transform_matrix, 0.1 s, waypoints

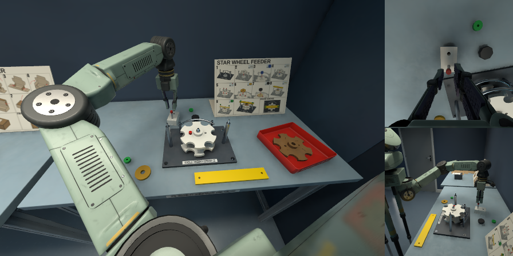R 761 -168 110, 0 0 -100, -54 -84 1, 23. Base. Head -25 43. Camera 231 -35 463, 66 -31 -69, -43 -90 0
matrix: 0.844 -0.536 -0.002 0.761 -0.536 -0.844 -0.005 -0.168 0.001 0.005 -1.000 0.110; gripper: 0.023
base: 0.000 0.000 0.000
head: -0.440 0.758

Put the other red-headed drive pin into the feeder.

matrix: 0.843 -0.537 -0.002 0.762 -0.537 -0.843 -0.005 -0.169 0.001 0.005 -1.000 0.089
base: 0.000 0.000 0.001
head: -0.439 0.753
